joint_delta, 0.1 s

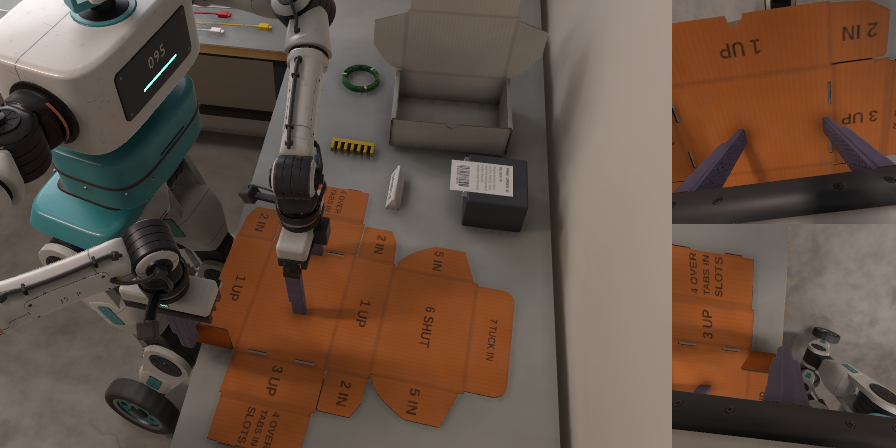R joints 87 79 -85 127 94 -90 -51, 338 -313 61, -1 7 -100, -99 -16 0, 0. L joints 104 -13 -116 68 113 -69 84, 451 -109 15, 5 1 -100, -18 98 0, 116. Torso joints 343. Base. Camera 761 -732 1040, -24 58 -78, 92 38 0

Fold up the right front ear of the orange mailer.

R494498497560472486561500 L484494485497490517508501 T499 B500500500
